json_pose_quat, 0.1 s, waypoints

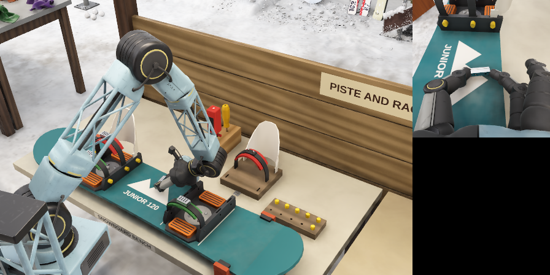R 556 -104 77, 17 76 -63, 97 -26 -5, 38, tips 0 -34 176, 30 101 174, 0 28 178, -30 106 172. Base. Camera -651 -810 1239, 75 33 -58, 36 -93 -6
{"arm": {"position": [0.556, -0.104, 0.077], "rotation": [0.280, -0.721, -0.542, -0.330], "gripper": 0.038, "thumb": [0.000, -0.034, 0.176], "index": [0.030, 0.101, 0.174], "middle": [0.000, 0.028, 0.178], "ring": [-0.030, 0.106, 0.172]}, "base": [0.000, 0.000, 0.000]}

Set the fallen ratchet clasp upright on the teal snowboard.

{"arm": {"position": [0.556, -0.104, 0.074], "rotation": [0.279, -0.720, -0.542, -0.332], "gripper": 0.023, "thumb": [0.000, -0.029, 0.175], "index": [0.030, 0.101, 0.173], "middle": [0.000, 0.021, 0.176], "ring": [-0.030, 0.112, 0.167]}}
